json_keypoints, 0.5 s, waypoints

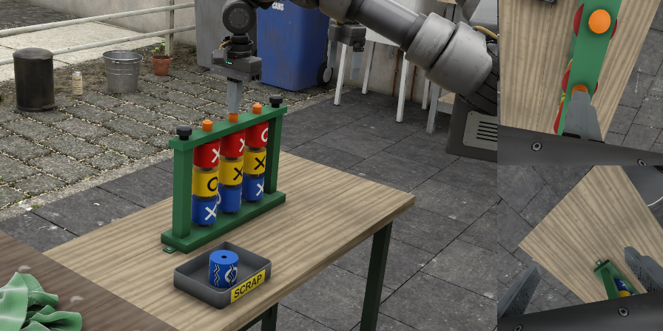R 447 -232 326, 0 0 -100, -70 72 0, 110. L 609 116 290, 0 0 -100, 96 -29 0, 0. Base. Camera 56 1536 783, 31 -87 -38, -93 -36 6
{"right": {"points": [446.9, -231.9, 446.3, 491.8, -278.5, 326.2, 401.5, -185.4, 326.4]}, "left": {"points": [609.0, 116.0, 410.0, 618.3, 113.2, 290.0, 599.1, 118.9, 290.0]}, "base": [0.0, 0.0, 0.000]}

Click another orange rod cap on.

{"right": {"points": [446.8, -232.8, 446.3, 491.5, -279.1, 326.1, 401.4, -185.8, 326.5]}, "left": {"points": [608.3, 115.5, 391.9, 618.1, 113.0, 271.9, 599.0, 119.0, 271.9]}, "base": [-0.6, 0.0, -0.001]}
